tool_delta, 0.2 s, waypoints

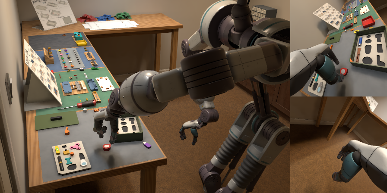R 305 1161 1683, 0 100 1, -71 -1 70, 60, tips 21 18 153, 30 98 155, 6 98 154. L -148 765 1117, -1 100 -1, 78 -1 -63, 25, tips 21 -26 153, 22 -90 154, 9 -54 93. Base. Camera 1676, 1 45 89, 100 -2 0

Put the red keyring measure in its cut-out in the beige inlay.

R500500500500500500501t501500500i500500500m500500500 L500500519500500500501t500500500i500499500m500500501 B500500500
